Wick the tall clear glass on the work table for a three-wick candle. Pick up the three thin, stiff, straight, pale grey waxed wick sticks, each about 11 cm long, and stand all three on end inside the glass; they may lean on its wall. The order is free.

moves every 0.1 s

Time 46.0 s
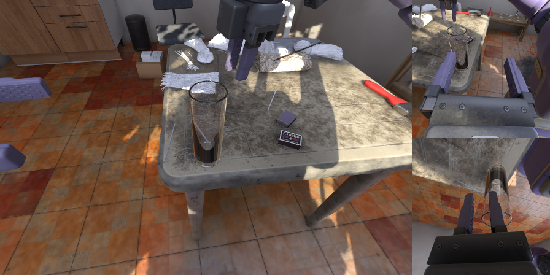C549 R511541323493599510549512414023e557514288 L463527282596507527526506404068e408567236

R520518517512491482500e498498500
R520518517512491483500
R521519518513490483500
R523519519513490483500
R524520519513489484500
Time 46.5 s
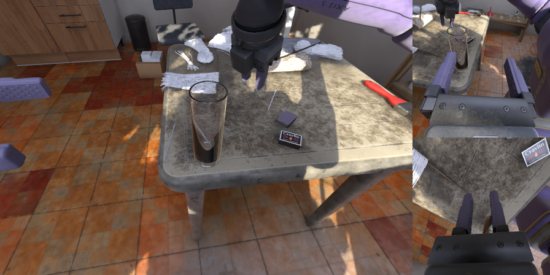C549 R523551334521592534568511428023e559515287 L463527282596507527526506404068e408568236

R524521519513489485500
R525522519513489485500
R526522519514488485500
R526523517513488487500
R523523515511488488500
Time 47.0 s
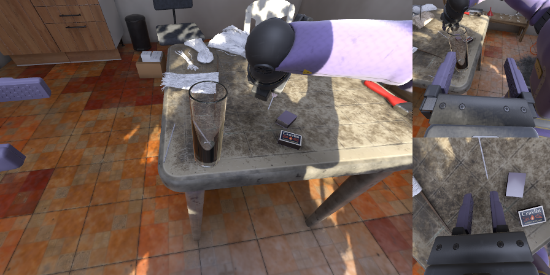C549 R536564345534573560584505447023e567522286 L463527282596507527526506404068e408568236

R517522511509489490500
R511518506507492492500
R505510502
R501503500501499499500
hold
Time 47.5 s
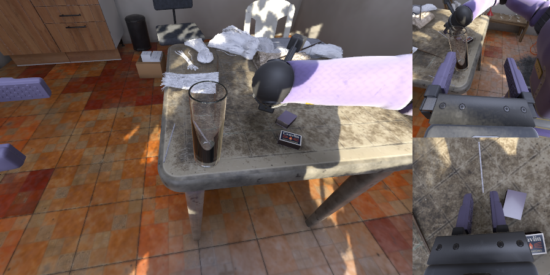C549 R540570348534564569589500455023e570527285 L463527282596507527526506404068e408568236

hold
R504506505500500500497
R507512511
R507516511500500500497
R506517509501500500497e495507504
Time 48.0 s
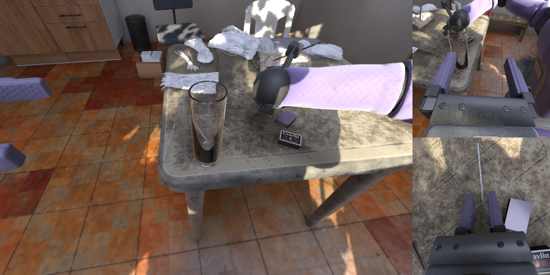C549 R542575352535564568589499455018e569529286 L463527282596507527527506404068e408568236

R504514506
R502509503
R501508501
R501507501
R501503500
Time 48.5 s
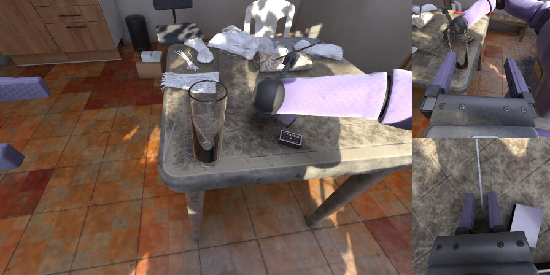C549 R544581354535564569589500455017e568531287 L463526282596507527526506404068e408567236

hold
hold
R501500499499499501483
hold
R501500499500500500500
hold
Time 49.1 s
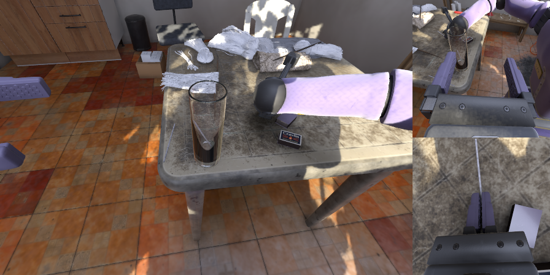C549 R544581354534564569589500455002e568531287 L463526282596507527526506404068e408567236

hold
hold
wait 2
R500490499
R499479498500500501500
R497470495497503505500
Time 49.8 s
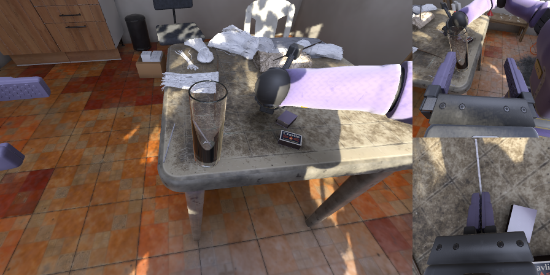C549 R543575354534565568589501455002e569530286 L463526282596507527526506404068e408567236

R494467493494505510500
R488468488492507514500
R482470484491508517500
R479472481490509518500e491484501
R480474480489509517500
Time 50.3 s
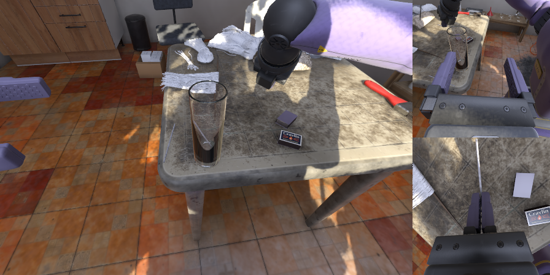C549 R535558346520583552579518441002e568521285 L463526282596507527526506404068e408568236

R480474480489509517500
R480474480489509517500
R481474480488509517500
R481474480488509517500
R482473480488509517500
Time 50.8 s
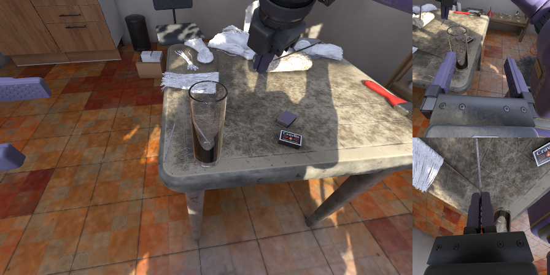C549 R523544336498595531560526424002e565515284 L463527282596507527526506404068e408567236

R483473480487509517500
R484473481487508517500
R485473481487508517500
R486473481487508517500
R487473482487508517500
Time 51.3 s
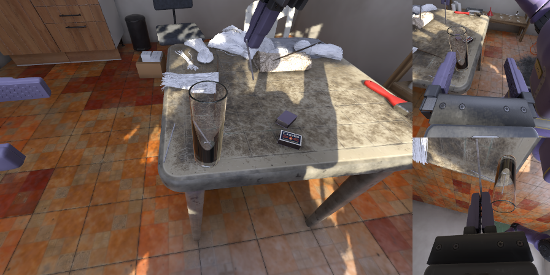C549 R515528326469595510539522410002e562511284 L463527282596507527526506404068e408567236

R487474482487507517500
R488474482488507517500
R489474482488507517500
R489476482487506517500
R489481482488506517500
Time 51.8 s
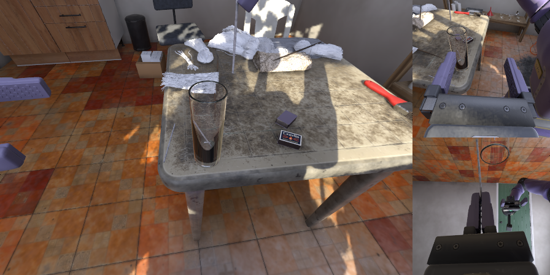C549 R508515316441580495521509403002e563510283 L463527282596507527526506404068e408567236

R489485483489506516500
R490492485491504513500
R491499488493503510500
R495501492
R499501497499500502500
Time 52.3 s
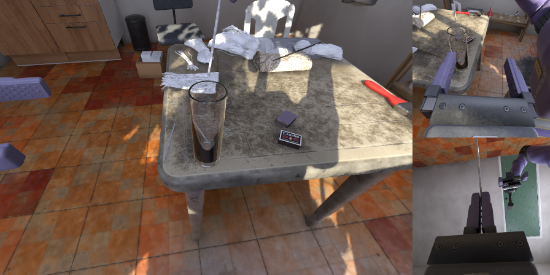C549 R503512310427567490514500401002e568514282 L463527282596507527526506404068e408567236

hold
hold
R498510498501500497500
R495522498502500493500
R494529498502500491500
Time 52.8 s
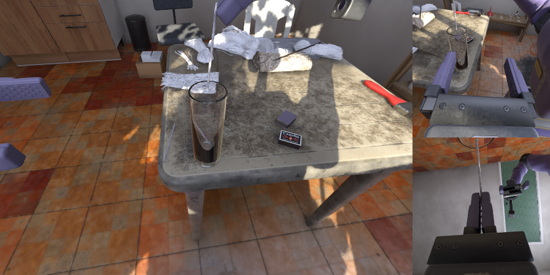C549 R501519311431572491514501401002e568515282 L463527282596507527526506404068e408567236

R494532498501501490500
R494533498501501489500
R494532498502500488500e493500504
R495530498502500487500
R497527498502500488500
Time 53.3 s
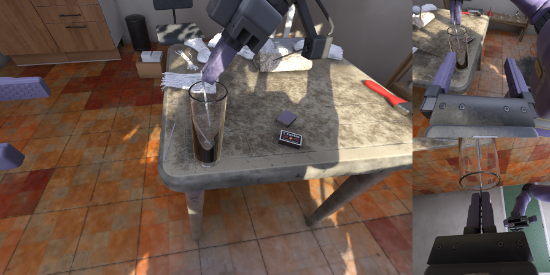C549 R498536310449586493513500401002e566516284 L463526282596507527526506404068e408567236

R497523498502500489500
R498519499502500491500
R499516499501500492500
R499514499501500493500
R499513498501500495500
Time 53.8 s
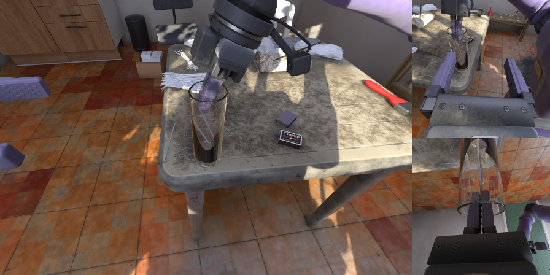C549 R496547310463593495514500401002e562516286 L463526282596507527526506404068e408567236

R500511498501500496510
R501505499501500497507
hold
hold
hold
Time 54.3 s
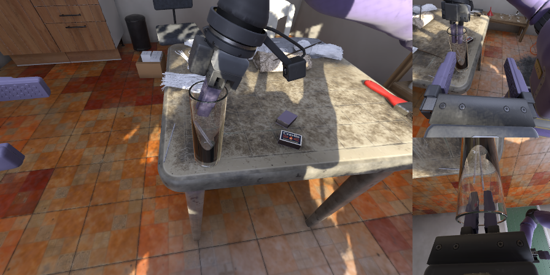C549 R496549310466594496514501401007e561516287 L463526282596507527526506404068e408567236

hold
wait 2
R502490499499500504500
R503480499498500509500
R505473499498500513500
R506470499499499514500
